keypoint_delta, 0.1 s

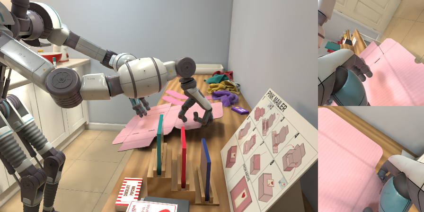R 141 404 960, -29 96 6, 94 30 -19, 35, tips 23 20 140, 23 96 141, 8 54 92. L -78 415 1174, 47 87 -16, 23 5 97, 83, tips 21 -6 153, 30 -109 155, 6 -109 155. Base. Camera 476, 0 32 95, 100 1 0

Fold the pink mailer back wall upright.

R500500500t500500500i500500500m500500500 L552496495500500495502501504t500499500i500500500m500500500 B500500500
